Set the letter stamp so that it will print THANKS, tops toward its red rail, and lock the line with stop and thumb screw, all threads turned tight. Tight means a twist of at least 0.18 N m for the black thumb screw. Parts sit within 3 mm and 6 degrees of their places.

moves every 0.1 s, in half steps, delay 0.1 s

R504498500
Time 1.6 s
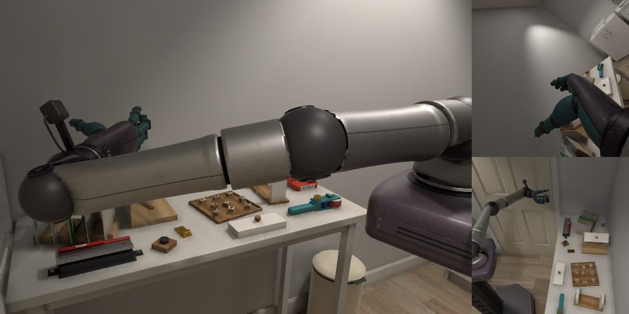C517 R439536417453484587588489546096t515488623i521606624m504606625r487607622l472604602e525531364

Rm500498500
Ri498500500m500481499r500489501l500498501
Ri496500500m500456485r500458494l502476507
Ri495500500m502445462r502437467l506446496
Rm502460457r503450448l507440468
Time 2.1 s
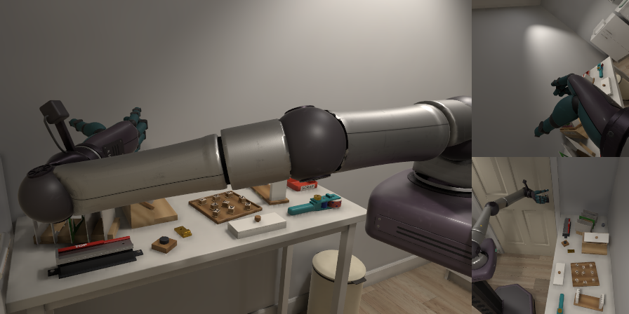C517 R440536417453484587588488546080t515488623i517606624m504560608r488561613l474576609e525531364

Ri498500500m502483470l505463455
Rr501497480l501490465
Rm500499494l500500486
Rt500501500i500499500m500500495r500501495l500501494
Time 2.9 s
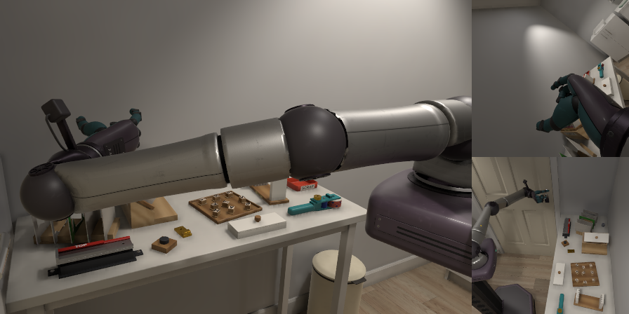C517 R440535420454483587589488545050t515502624i515591625m506543574r490540566l479539560e525531365

R510470602513510498500t500514500i500487500
R516466621515512497500t500513500i500488500
R519464631516512495500t500511500i500489500e479502546
R524466634517512494500t500508500i500495500e485504544
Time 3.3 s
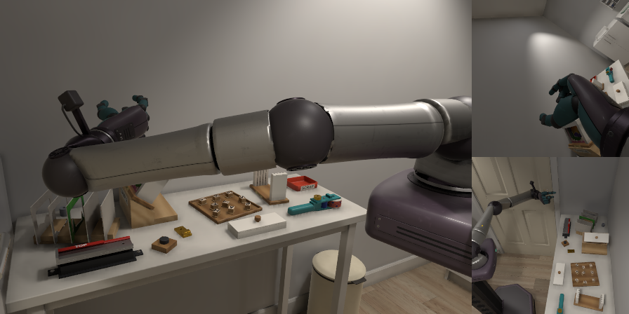C517 R441529441460476588591483537026t515518625i516575625m506543574r490540566l479539560e521529372

R530468635516512491500t500501500i500496500e485506544
R536470634515512490500t500502500
R539474633512510486500t500503499i500495499
R541476632510508485500t501515497i501485497m500500497r500500497l500500498
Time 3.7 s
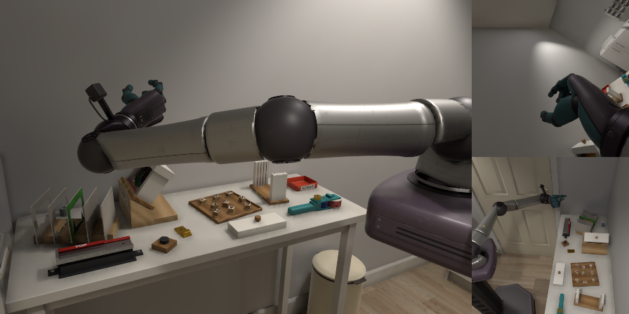C517 R447523469464469588592472527018t515523624i516569625m506543574r490540566l479539560e518529380

R546480633510508482500t500505499i500495499m500501500r500500499l500500499e487508545
R550484633510508482500t501512498i501490498m500500498r500500498l500500498
R555490633508508482500t499493502i499508502m500500502r500500502l500500501
R558496630504506480500
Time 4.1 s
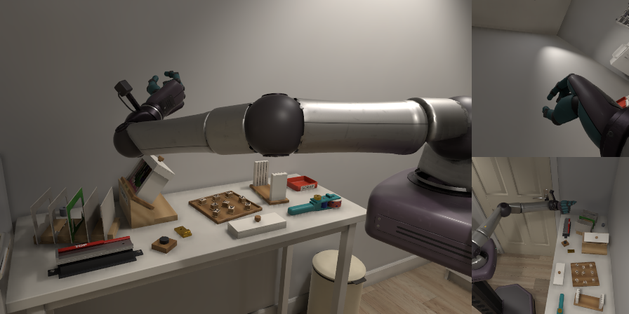C517 R455521491465468588590462521005t516532623i516562624m506543572r490540565l478539558e516530389

R562502628502504476500e495508543
R567506623500502475500e493516542
R570512621497502476500e495516543
R574518618494502474500e496514545
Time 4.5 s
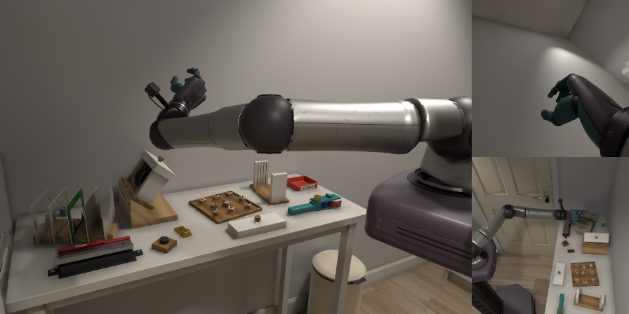C517 R467522517462474589582447519018t515523625i515570626m506543574r490540566l478539559e515532397

R578528616489502474500e498520540
R582532612488500473500
R586540605485498473500
R590546598480496473500
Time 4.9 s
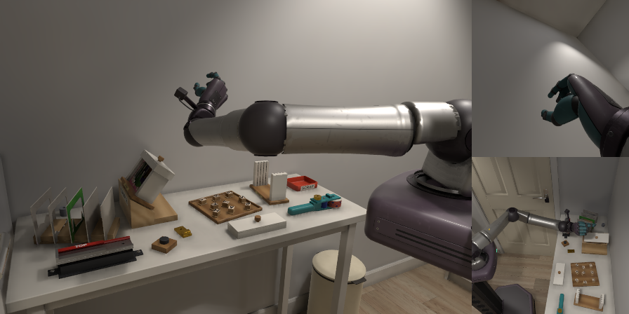C517 R481530538458488590572435524018t515523625i515570626m506543574r490540566l478539559e515536405

R593556588478496474500e503536531
R597564581475494475500e506546526
R598572570471494477500e509562525
R599578561467492477500e515584522
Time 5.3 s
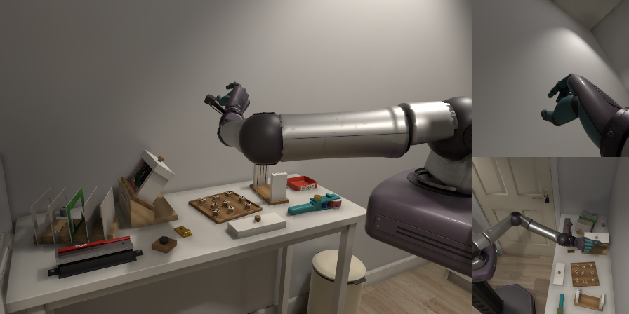C517 R498543552454510588559429538018t515523625i515570626m506543574r490540566l478539559e516544410

R590572545469492481500
R576560528472494485500e523586513
R565550515476496489500e510534510
R561544513480498491500e490458518
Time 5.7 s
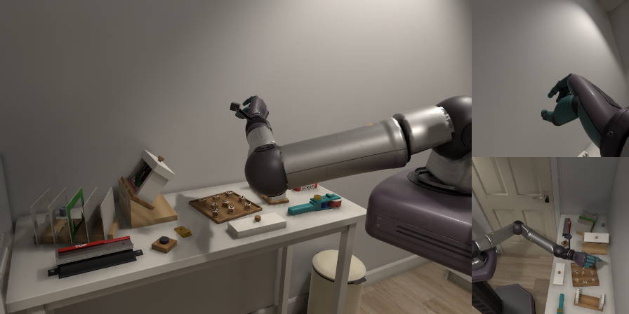C517 R511555557453529583551431552018t515523625i515570626m506543574r490540566l478539559e519559413

R569556508474496490500e476378530
R575570500467490489500e481342551
R581586485458486489500
R584594471454484488500
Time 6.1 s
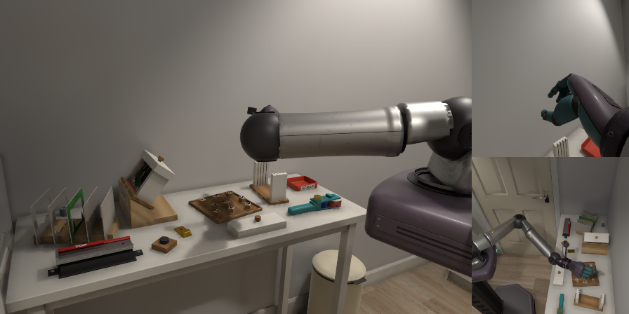C517 R523566558452545575545439565018t515523625i515570626m506543574r490540566l478539559e516535420

R582592454451484489500e521378562
R580590437450482491500e531392565
R575582422449480493500e533406557
R570576411451480494500e537414552
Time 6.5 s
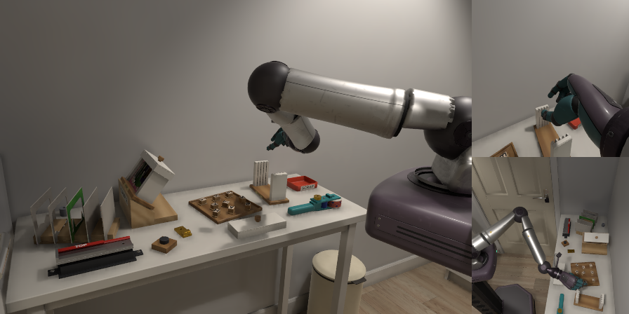C517 R539586544448570549532462587018t515523625i515570626m506543574r490540566l478539559e521515432

R562566400451480494500e538422544
R557556392453480495500e537428536
R551546391456480496500e532440529
R543536396462482498500
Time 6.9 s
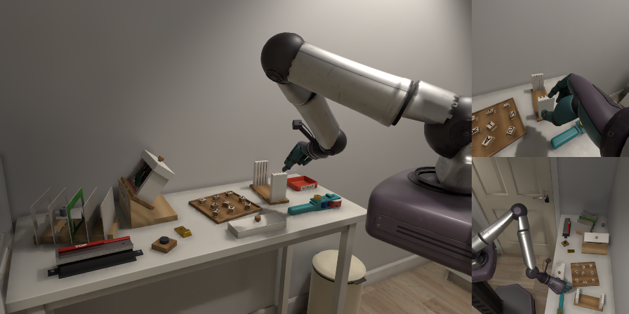C517 R548595526446581525522485596018t515523625i515570626m506543574r490540566l478539559e527503438

R533526415471486498500
R522514439480488498500
R515508465488492498500
hold
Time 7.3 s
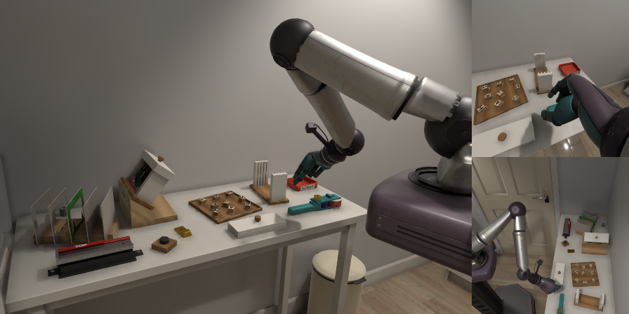C517 R552599513446583508514500599018t515523625i515570626m506543574r490540566l478539559e530498441

R505500496
hold
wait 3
R504498500
hold
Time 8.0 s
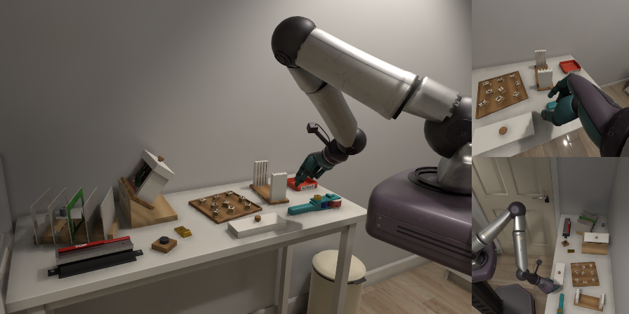C517 R553599513446584507514500599018t515523625i515570626m506543574r490540566l478539559e531497441

hold
hold
hold
B507504500
B520511500
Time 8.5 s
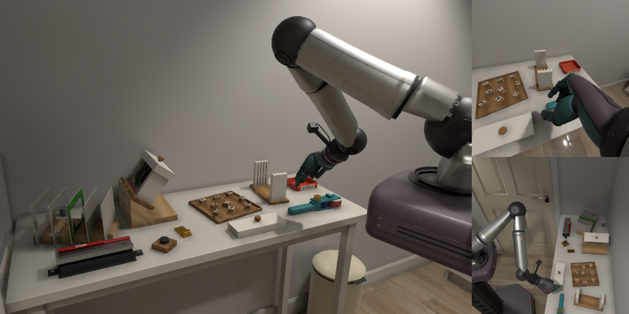C517 R552599513446584507514500599018t515523625i515570626m506543574r490540566l478539559e530497442

B534518500
B544523500
B549527500
B549527500
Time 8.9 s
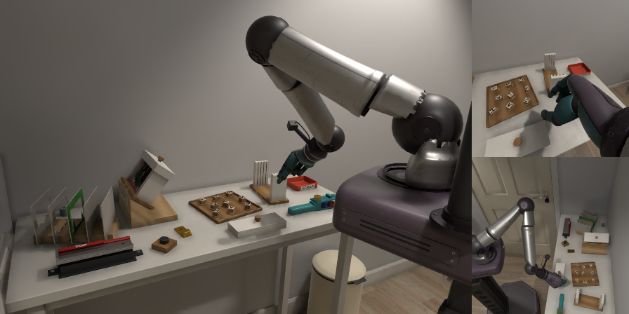C517 R533599519446584507514500599018t515523625i515570626m506543574r490540566l478539559e511497448

B545525501
B537520501
B526514500
B512506500
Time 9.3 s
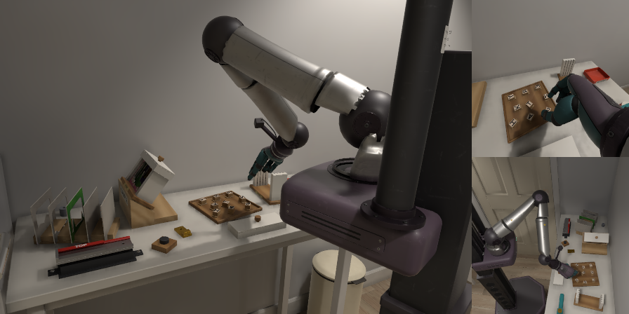C517 R513599525446584507514500599018t515523625i515570626m506543574r490540566l478539559e492497453

hold
hold
hold
hold
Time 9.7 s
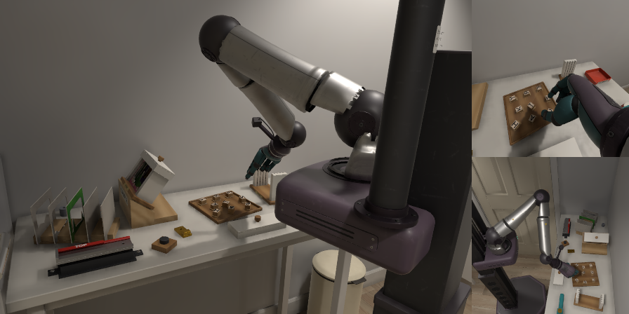C517 R514599524446584507514500599018t515523625i515570626m506543574r490540566l478539559e492497453

hold
hold
hold
R503506499
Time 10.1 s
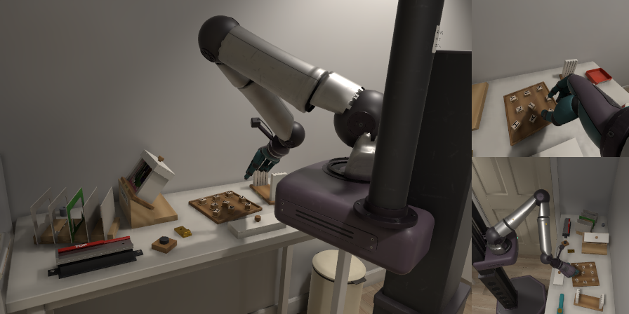C517 R514599524446584507514500599018t515523625i515570626m506543574r490540566l478539559e492497453

R500514500
R500526500
R500536500
R501538498
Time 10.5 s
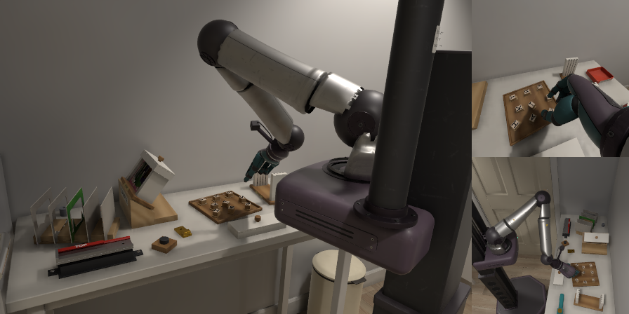C517 R513604525446584507514500599018t515523625i515570626m506543574r490540566l478539559e491501455

R501534498e489538508
R501524498
R502514501
R500506500
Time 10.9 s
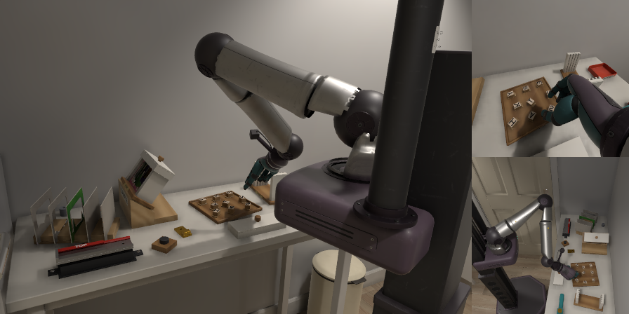C517 R513609524446584507514500599018t515523625i515570626m506543574r490540566l478539559e489506456

hold
R503500499
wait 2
R504506502
R506516506
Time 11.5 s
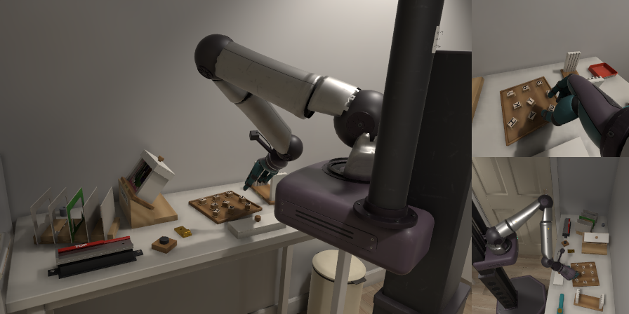C517 R513609525446584507514500599018t515523625i515570626m506543574r490540566l478539559e489507457

R508534511
R512548516
R514558519e500558530
R513558521e500566525
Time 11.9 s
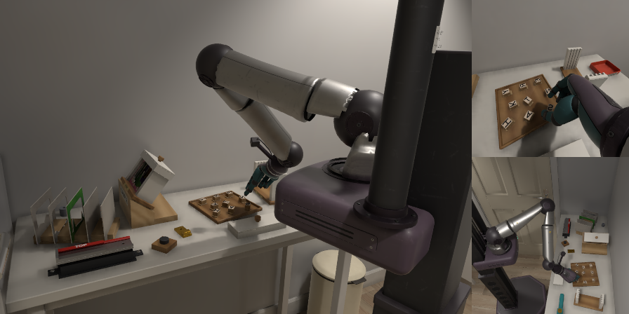C517 R515619528446584507514500599018t515523625i515570626m506543574r490540566l478539559e490514461

R512552516e502556522
R509544512
R506536506
R504530502
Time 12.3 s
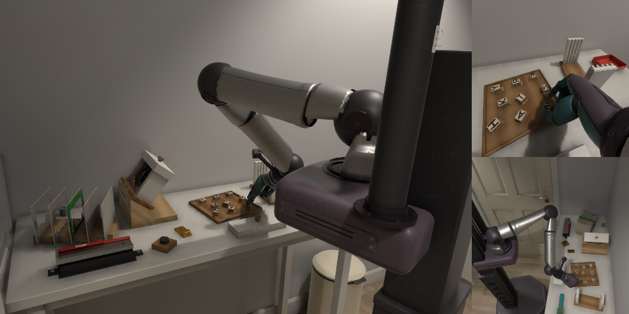C517 R516626530446584507514500599018t515523625i515570626m506543574r490540566l478539559e491523465

R503522499
R503514499
hold
hold
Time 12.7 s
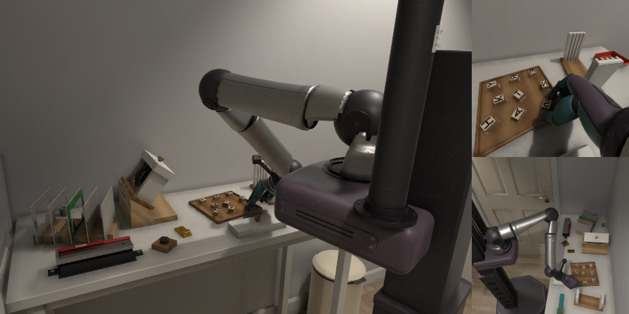C517 R516629530446584507514500599018t515523625i515570626m506543574r490540566l478539559e491526466

hold
Rt501507500i500495500
hold
Rt500507500i500494500
Rt500505500i500494500
